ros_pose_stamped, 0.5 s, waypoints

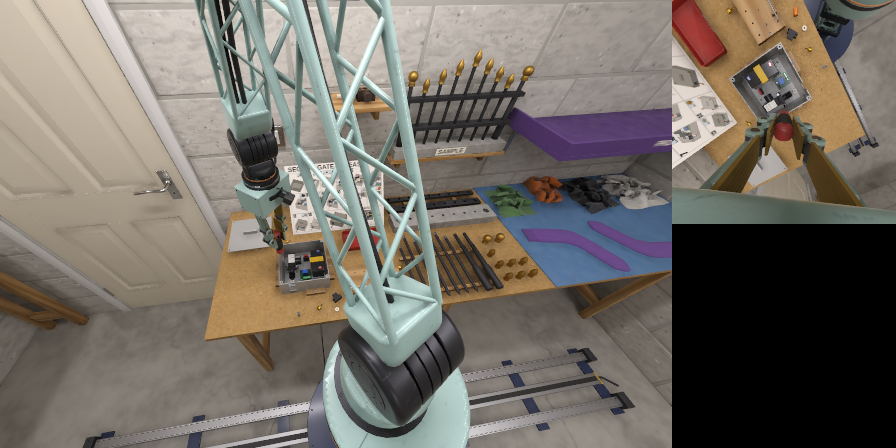R 502 -120 1044, 5 -1 -100, -15 99 -1, 30. Base. Head -51 47. Camera 31 148 1653, 43 -53 -73, -77 -63 0
pose: {position: {x: 0.5024, y: -0.1198, z: 1.0441}, orientation: {x: -0.077, y: 0.997, z: -0.005, w: 0.022}}
gripper: {position: 0.0305}
base: {forward: 0.0000, left: 0.0000, turn_left: 0.000}
head: {pan: -0.883, tilt: 0.820}

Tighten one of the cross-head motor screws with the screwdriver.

pose: {position: {x: 0.5020, y: -0.1212, z: 1.0436}, orientation: {x: 0.064, y: 0.998, z: -0.007, w: 0.023}}
gripper: {position: 0.0003}
base: {forward: -0.0001, left: -0.0002, turn_left: 0.000}
